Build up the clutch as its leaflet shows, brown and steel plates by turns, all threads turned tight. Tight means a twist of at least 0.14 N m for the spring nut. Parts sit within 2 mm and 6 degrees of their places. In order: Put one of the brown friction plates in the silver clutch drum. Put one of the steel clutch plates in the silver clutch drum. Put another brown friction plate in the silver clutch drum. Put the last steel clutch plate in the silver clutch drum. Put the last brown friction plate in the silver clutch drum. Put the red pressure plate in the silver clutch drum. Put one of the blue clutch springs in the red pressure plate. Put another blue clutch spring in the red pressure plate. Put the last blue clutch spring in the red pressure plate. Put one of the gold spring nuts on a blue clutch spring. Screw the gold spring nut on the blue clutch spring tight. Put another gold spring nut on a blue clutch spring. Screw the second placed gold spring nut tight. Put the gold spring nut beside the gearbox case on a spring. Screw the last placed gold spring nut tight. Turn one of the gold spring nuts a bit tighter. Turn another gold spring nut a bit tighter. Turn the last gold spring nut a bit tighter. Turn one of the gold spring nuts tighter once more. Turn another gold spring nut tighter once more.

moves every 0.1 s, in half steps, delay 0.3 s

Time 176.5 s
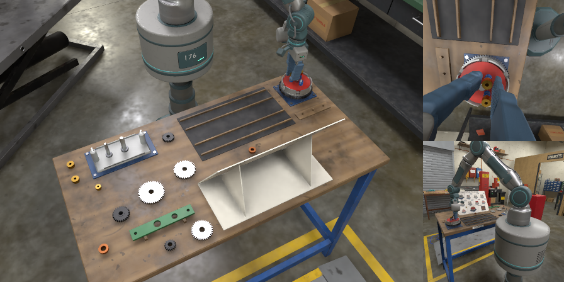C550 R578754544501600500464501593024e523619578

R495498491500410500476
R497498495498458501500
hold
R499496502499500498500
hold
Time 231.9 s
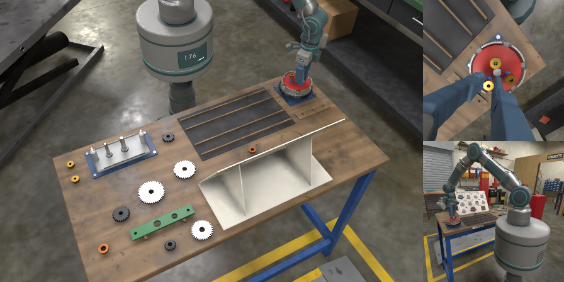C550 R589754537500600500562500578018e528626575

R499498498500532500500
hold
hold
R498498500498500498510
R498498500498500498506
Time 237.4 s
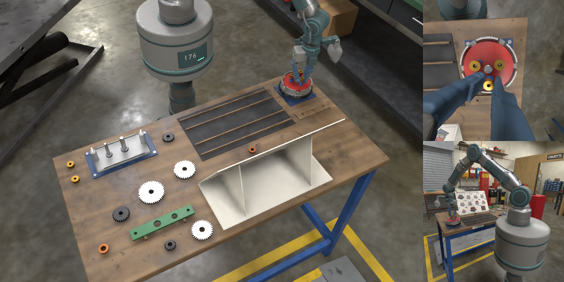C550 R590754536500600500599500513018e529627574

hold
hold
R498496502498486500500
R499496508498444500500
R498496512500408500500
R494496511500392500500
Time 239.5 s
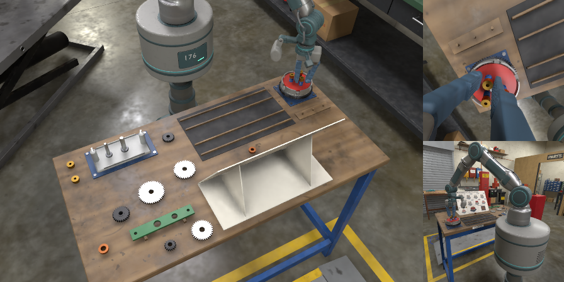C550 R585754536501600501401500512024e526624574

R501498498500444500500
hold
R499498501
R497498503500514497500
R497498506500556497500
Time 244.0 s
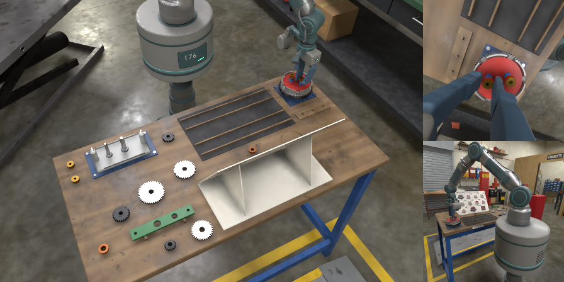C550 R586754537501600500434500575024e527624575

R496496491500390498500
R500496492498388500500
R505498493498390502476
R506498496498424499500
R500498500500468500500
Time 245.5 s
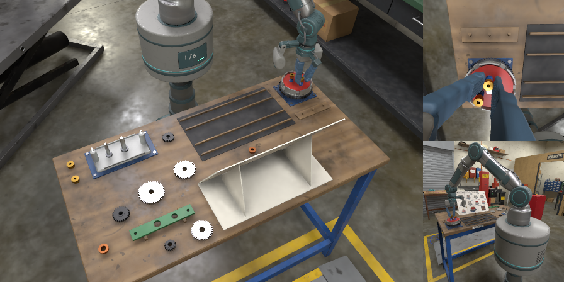C550 R586755535500600499400500494018e527625574

R507496507501612497500
R508496506501612499500
R509496504502610497500
R510496502501610496500
R510498500500610498500
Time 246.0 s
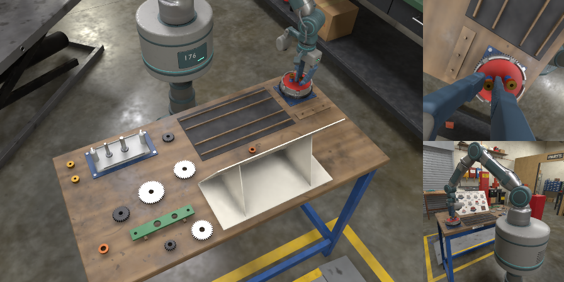C550 R586755537500600499445500584018e527625575

R510498498500612498500
R509498494499612498500
R508498494499610498500
R505498491500610497500
R504498493500610497500
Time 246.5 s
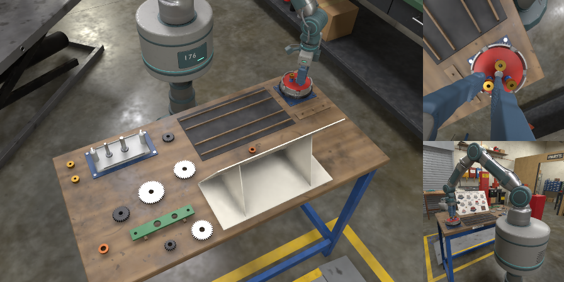C550 R589755537500600500545500589018e529626575

R501498494498578499500
R499498496498534499500
hold
hold
R500496500500500498510
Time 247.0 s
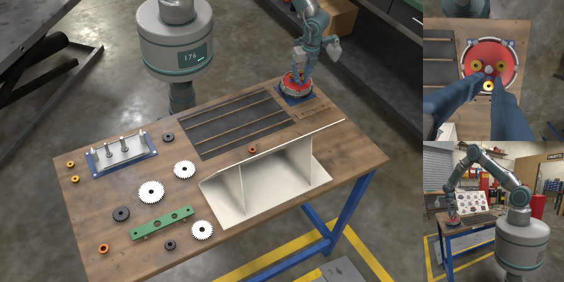C550 R590755536500600500599500516018e529627574

R500496500500500498506
hold
R498498500500498500500
R496498500
R498496504500466500500
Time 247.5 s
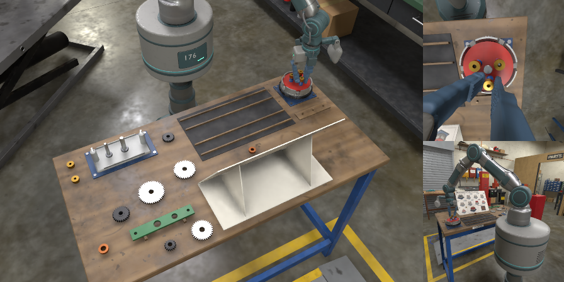C550 R590755536501600500599499512023e529627574

R499494508498422500500
R497496512498396500500
R493496510500390500500
R490496508500390500500
R487496507500390500500
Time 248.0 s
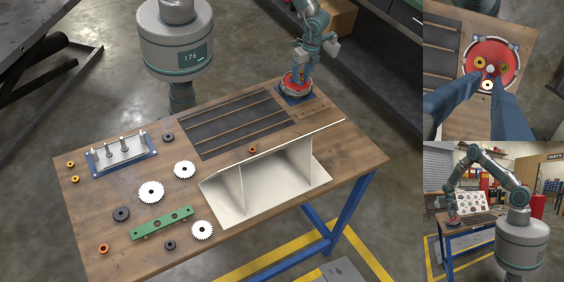C550 R590755537501600500587500549024e529627574

R487498506500390500500
R486498503498388501500
R486498500498388500500
R486498497500390500500
R487498494499390502500
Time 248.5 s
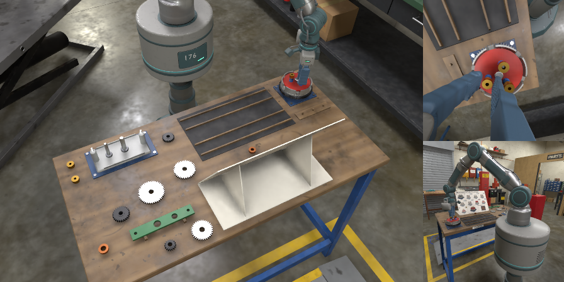C550 R588755538501600500502500600024e528625575

R489496491499390502500
R491496492500390500500
R493496490500390500500
R495498489497390499500
R498498490498390500500
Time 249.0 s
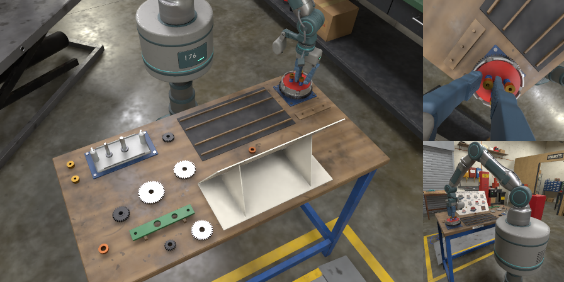C550 R586755537500600500414500551024e527624574

R500498492498390500500
R505496495498390500476
R503496497500422500500
R501498498500468500500
R500498500
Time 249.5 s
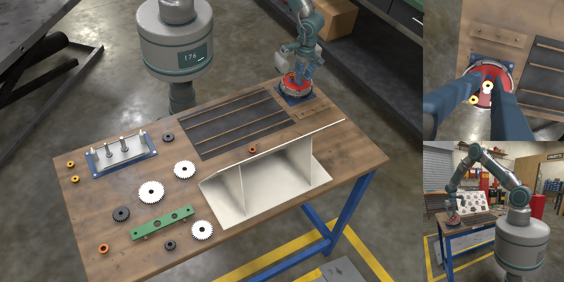C550 R586755534501600500413500451024e527625573

hold
R497498503500534497500
R497498506501580499500
R498498509501606498500
R500498509501612498500
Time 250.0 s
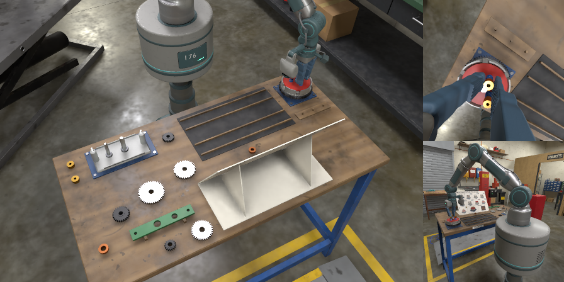C550 R586755534500600500426500433018e527626573

R502498509501612498500
R501498508502612498500
R503498508502612498500
R505498507501612497500
R506498506501612497500
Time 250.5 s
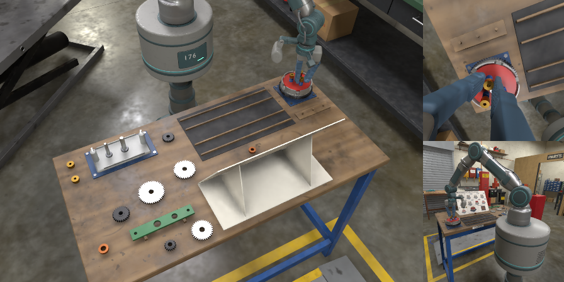C550 R586755536500600499403500524018e527625574

R507498504501612499500
R508498503501612498500
R508498501501612498500
R508498499500612498500
R508498498500612496500
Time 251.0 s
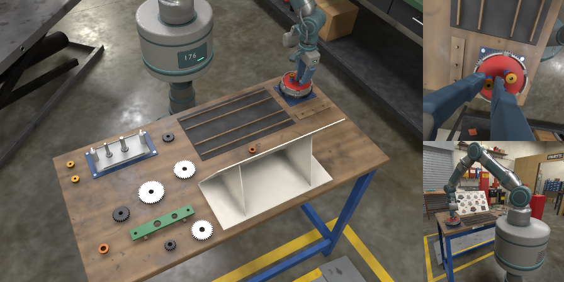C550 R587755537499600500473500596018e528625575

R507498494499612496500
R505498493499612498500
R504498492502612499500
R504498493500612497500
R501498494498580499500
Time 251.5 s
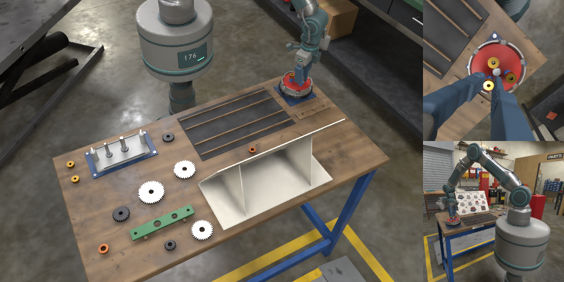C550 R589755537500600500570500572018e529626575

R499498498498534499500
hold
hold
R500498500500500500510
R500498500500500500506
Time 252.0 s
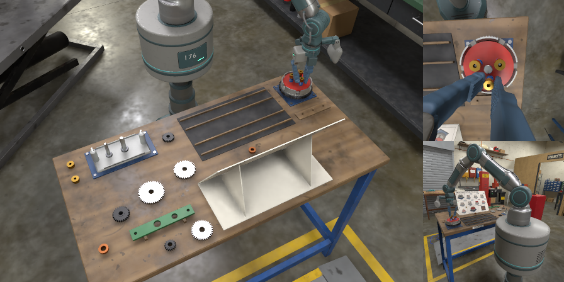C550 R590755536500600500599500513018e529627574

hold
hold
R496496503500486498500
R497496508500446500500
R498496510500408500500
R496496511500390500500
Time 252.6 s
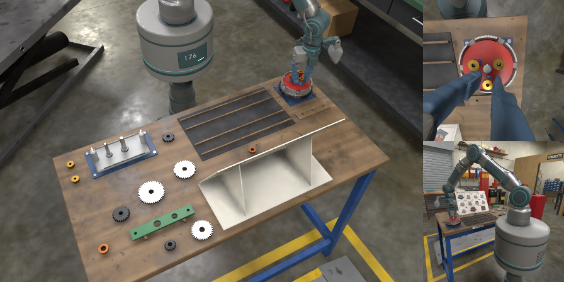C550 R590755535500600500599500513024e529627574

R491496509500388500500
R488498508498390499500
R488498504500390500500
R486496502498390501500
R486498501498390500500
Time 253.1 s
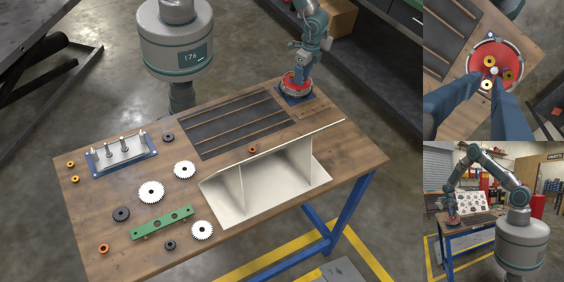C550 R590755538500600500560500580024e529626575

R486498500500390500500
R487498495500390502500
R488496493499390502500
R490496493500390500500
R492496491500390500500
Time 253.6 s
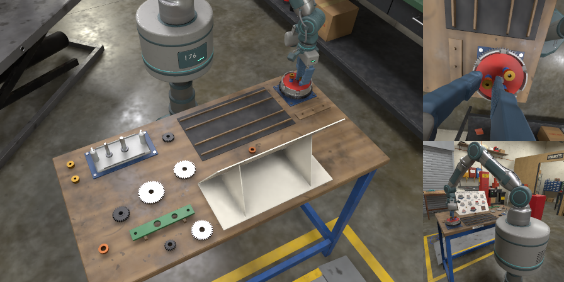C550 R587755538501600500461500592024e527624575

R494498490497388499500
R496498489497388499500
R499498490498390500500
R503496492500390500500
R506496495500404500476
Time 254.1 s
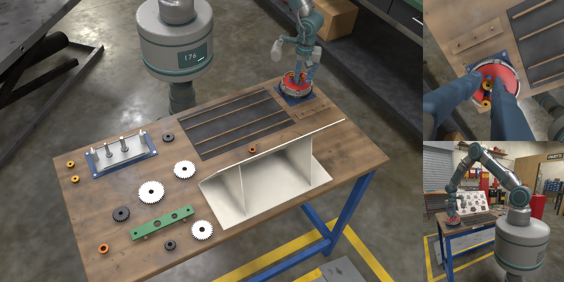C550 R585755536501600500401501512024e526624574

R503496499498446499500
R500498500
R499498501500498500500
R497498503500514500500
R497498506500556500500
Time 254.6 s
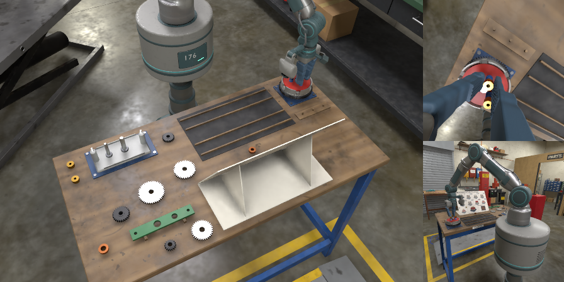C550 R586755534501600500427501432018e527625573

R495498509501594498500
R496498509501610498500
R498498510503612499500
R500498510502612498500
R502498510502612498500
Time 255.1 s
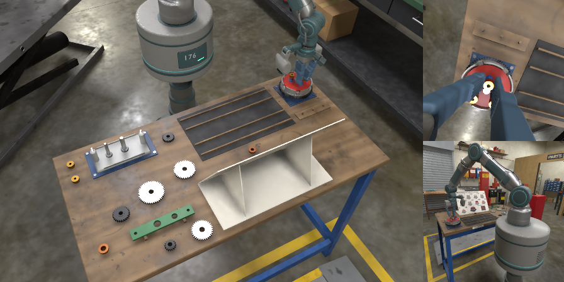C550 R586755534500600499407500463018e527625573

R504498509501610498500
R506498508501610497500
R508498507502612499500
R509498505501612498500
R511498501501612498500
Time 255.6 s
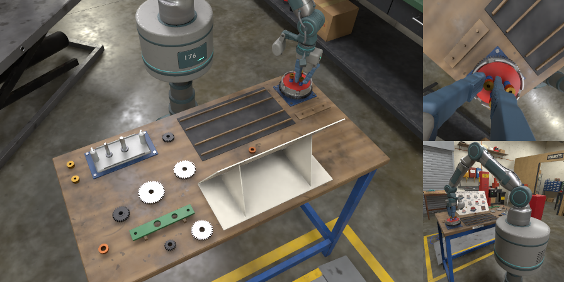C550 R586755536500600499422500562018e527625574

R510498501501612496500
R510498499500612496500
R510498496500610498500
R509498495499610498500
R507498493499612498500
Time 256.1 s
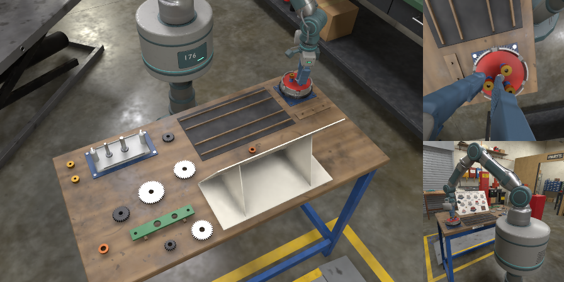C550 R588755538500600500515500599018e528626575

R506498492500612497500
R503498492499598497500
R500496494499556497500
hold
hold
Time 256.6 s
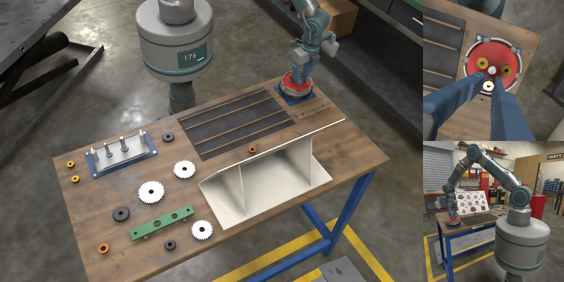C550 R590755536500600501593500537018e529627574

R500496498500502500510
R500496498500502500506
hold
hold
R496498502498498500500
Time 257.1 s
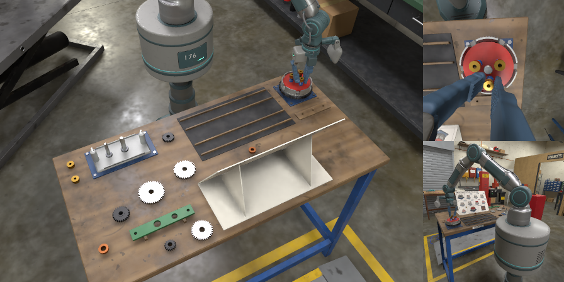C550 R590755536500600500599500513018e529627574

R497498506498466500500
R499496510500422500500
R498496510500396500500
R493496510500390500500
R489498509500390500500
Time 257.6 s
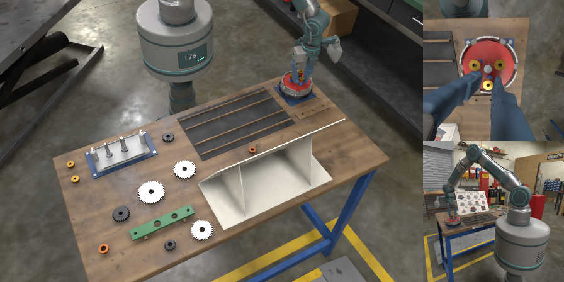C550 R590755536500600500597500522024e529627574

R487496507500390500500
R488496503500390500500
R486498503500388500500
R486498500500388500500
R486496497498390500500
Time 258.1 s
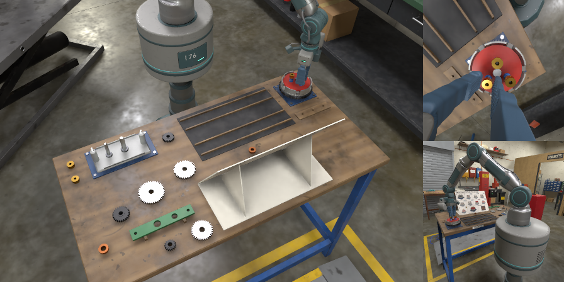C550 R589755538501600500532500595024e528625575

R487498494498390499500
R488498493499390502500
R491498492499390502500
R493496490500390500500
R495496489500390500500
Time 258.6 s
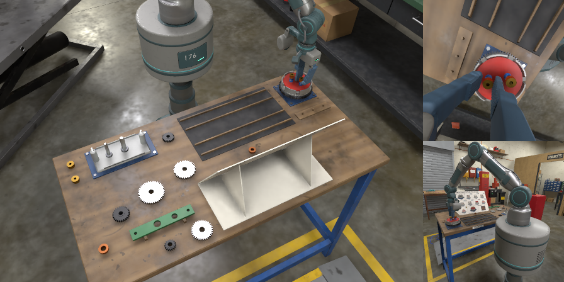C550 R586755537501600500434501575024e527624575

R497496488498390500500
R502498492498390500500
R505498495498390500476
R503498497498422499500
R500496500500468500500
